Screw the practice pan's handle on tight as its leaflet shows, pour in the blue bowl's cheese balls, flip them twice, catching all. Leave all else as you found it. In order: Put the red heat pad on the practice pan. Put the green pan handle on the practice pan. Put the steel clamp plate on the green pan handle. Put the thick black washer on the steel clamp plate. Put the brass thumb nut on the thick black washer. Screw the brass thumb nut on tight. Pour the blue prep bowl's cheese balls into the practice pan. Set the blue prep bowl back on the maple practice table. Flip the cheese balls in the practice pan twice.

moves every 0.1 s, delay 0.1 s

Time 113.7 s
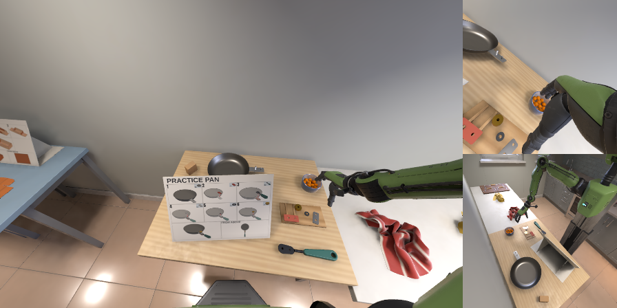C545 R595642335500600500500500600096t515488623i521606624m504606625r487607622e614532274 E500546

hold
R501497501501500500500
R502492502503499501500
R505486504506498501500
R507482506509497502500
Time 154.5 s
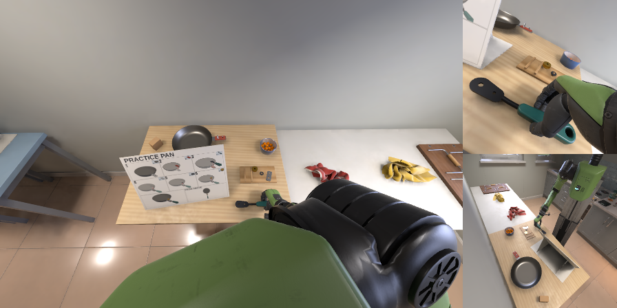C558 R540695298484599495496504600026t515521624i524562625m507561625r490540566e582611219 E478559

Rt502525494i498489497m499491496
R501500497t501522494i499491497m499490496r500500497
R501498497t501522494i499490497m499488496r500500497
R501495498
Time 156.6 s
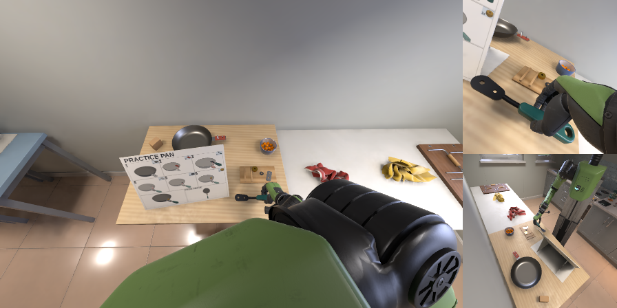C558 R538684305485599498497502600021t515524624i524560625m506561625r490542556e586611224 E478559

R490494542504501497500
R489493548505501497500
R487491550505501497500
R487491549504501497500
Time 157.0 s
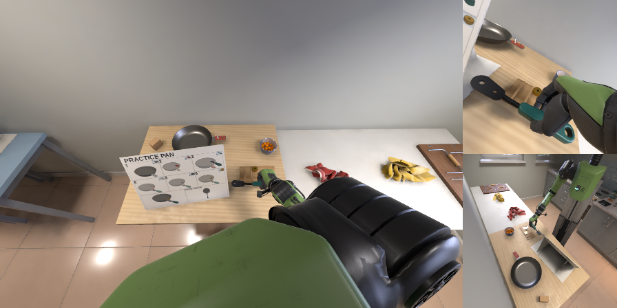C558 R534682324489599504498496600021t515524624i524560625m506561625r490542556e578620235 E478559

R486490549504501497500
R486490549504500497500
R486489549503500497500
R486489549503500498500
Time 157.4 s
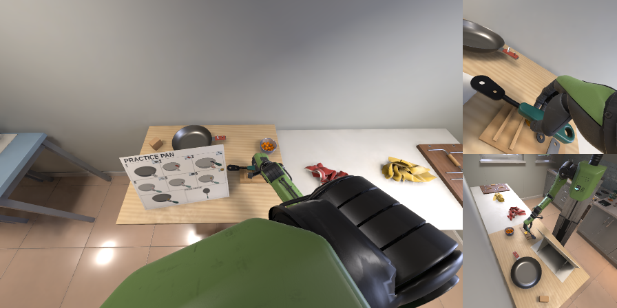C558 R527677347493599509498491600021t515524624i524560625m506561625r490542556e568627251 E478559

R486489549502500498500
R486489549501500498500
R485487549500500498500
R485488548500500498500
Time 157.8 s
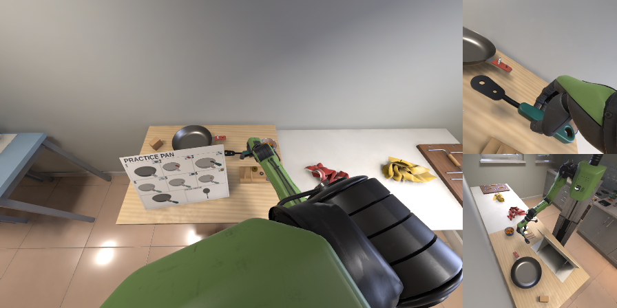C558 R521673367496599510498490599021t515524624i524560625m506561625r490542556e556630268 E478559

R485488548499499497500
R485489548498499497500
R485490549497499497500
R485493548496498497500
